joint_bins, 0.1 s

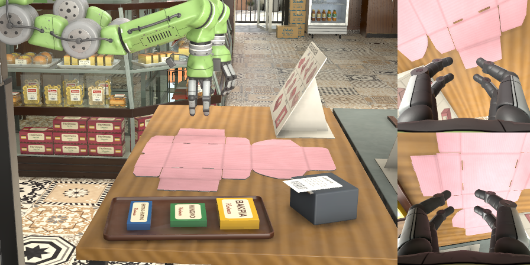R joints -3 0 65 43 136 139 42, 551 -139 184, -1 14 -99, 0 99 14, 44, tips 18 -31 146, 18 29 146, -18 29 146, -18 -29 146. L joints 6 13 38 58 56 -137 26, 583 230 151, 4 -7 -100, -93 36 -6, 43, tips 18 31 146, 18 -28 146, -18 -28 146, -18 28 146. Torso joints 789. Base. Camera 651 -1790 571, -6 96 -27, 100 6 0

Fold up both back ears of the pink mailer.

133 141 116 123 137 122 128 96 128 128 128 128 128 128 128 128 128 128 128 128 129 135 121 126 132 131 98 95 128 128 128 128 128 128 128 128 128 128 128 128 128 128 128 128
